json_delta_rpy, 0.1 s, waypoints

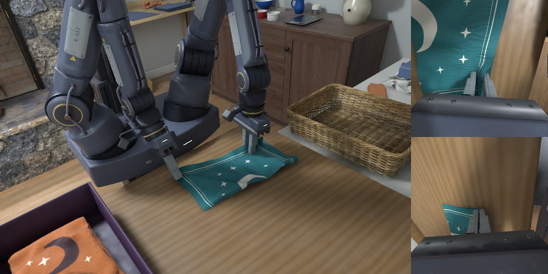R 278 -45 22, 48 7 -88, -88 12 -47, 2. L 323 187 19, -5 -4 -100, -100 9 5, 15. Base. Camera 860 -319 558, -69 46 -55, 60 79 -10

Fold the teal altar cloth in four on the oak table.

{"right": {"position": {"x": -0.1, "y": -0.3, "z": 0.1}}, "left": {"position": {"x": 1.1, "y": 13.0, "z": 0.3}, "rotation": {"roll": -0.5, "pitch": 0.1, "yaw": 0.0}}}
